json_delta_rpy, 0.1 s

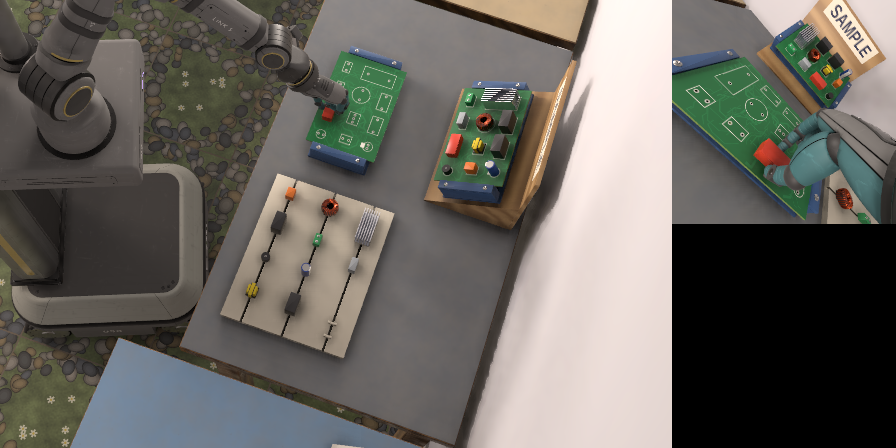R 546 21 44, 2 0 -100, 92 -38 1, 11, tips 12 23 104, 13 56 105, 6 37 54. Base. Camera 437 -818 1687, 6 34 -94, 100 -6 4

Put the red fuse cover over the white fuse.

{"arm": {"position": {"x": 0.0, "y": 0.0, "z": 2.1}, "grip": 0.22, "middle": {"middle_x": 0.0, "middle_y": -0.2, "middle_z": 4.9}}}
